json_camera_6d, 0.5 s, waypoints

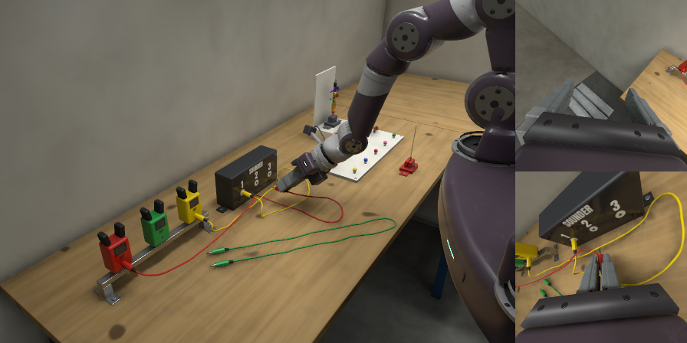R 69 37 1085, -68 52 51, 60 0 80, 10. L 37 262 330, -83 48 28, 1 -49 87, 94. Base. Camera 622, -2 -87 -49
{"right": {"position": [0.069, 0.037, 1.085], "rotation": [-0.417, -0.854, 0.311, 0.599, -0.001, 0.801], "gripper": 0.010}, "left": {"position": [0.037, 0.262, 0.330], "rotation": [-0.551, -0.729, -0.406, 0.009, -0.492, 0.870], "gripper": 0.094}, "base": [0.000, 0.000, 0.000]}

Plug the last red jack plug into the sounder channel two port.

{"right": {"position": [0.054, 0.038, 1.091], "rotation": [-0.391, -0.888, 0.242, 0.572, -0.028, 0.820], "gripper": 0.000}, "left": {"position": [0.037, 0.261, 0.330], "rotation": [-0.550, -0.730, -0.406, 0.010, -0.492, 0.871], "gripper": 0.094}, "base": [0.000, 0.000, 0.000]}
